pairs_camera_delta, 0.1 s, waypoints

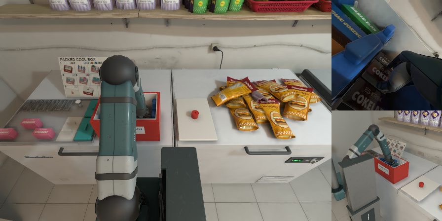R -145 45 1001, -1 67 74, 0 -74 67, 27, tips 16 17 124, 14 74 125, 6 45 62. Base. Head -90 48. Camera 865, 0 -67 -74

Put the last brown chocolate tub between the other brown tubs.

position x=+2 y=+9 z=+9 rotation rx=-0.4 ry=+0.1 rz=+0.0 grip=-15 thumb thumb_x=+1 thumb_y=+22 thumb_z=-4 index index_x=+4 index_y=-22 index_z=-5 middle middle_x=+0 middle_y=+0 middle_z=+0 | base forward=+0 left=+0 turn_left=+0.0 | head pan=+0.4 tilt=+0.0
